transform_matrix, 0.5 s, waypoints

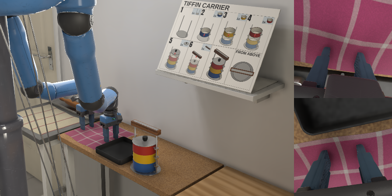R 453 41 13, 0 0 -100, -100 8 0, 46. L 469 239 13, 0 0 -100, -100 8 0, 44. Base. Camera -792 -1335 876, 69 64 -34, 68 -74 0
right matrix: -0.078 -0.997 0.001 0.453 -0.997 0.078 0.000 0.041 0.000 -0.001 -1.000 0.013; gripper: 0.046
left matrix: -0.080 -0.997 0.001 0.469 -0.997 0.080 0.003 0.239 -0.003 -0.001 -1.000 0.013; gripper: 0.044
base: 0.000 0.000 0.000

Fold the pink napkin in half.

right matrix: -0.078 -0.997 0.001 0.453 -0.997 0.078 0.001 0.041 -0.001 0.000 -1.000 0.008; gripper: 0.027
left matrix: -0.081 -0.997 0.000 0.469 -0.997 0.081 0.002 0.239 -0.002 0.000 -1.000 0.007; gripper: 0.028
